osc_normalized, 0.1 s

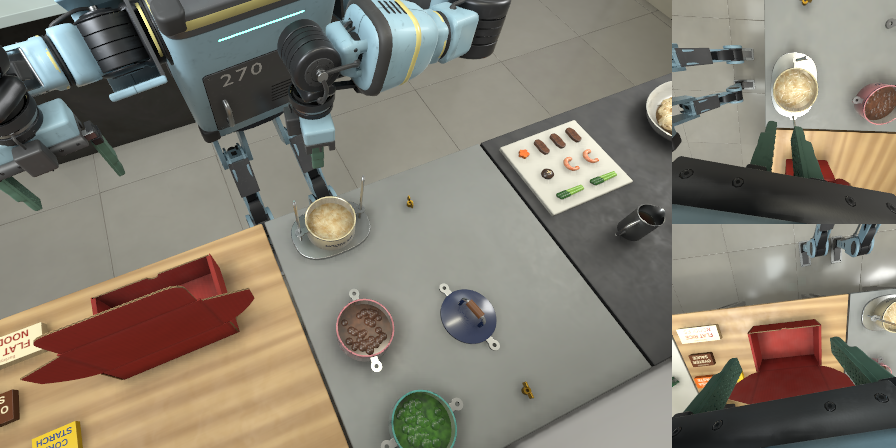R 309 -380 340, 1 1 -100, 0 100 1, 110. L 373 -21 248, 1 -1 -100, 96 -29 1, 20. Base. Camera 785 -212 817, -42 23 -88, 50 87 -1

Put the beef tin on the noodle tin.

[0.000, 0.000, 0.000, 0.000, 0.000, 0.000, -1.00, 0.002, -0.002, 0.001, 0.000, 0.000, 0.000, 0.64, 0.037, 0.094, -0.079]
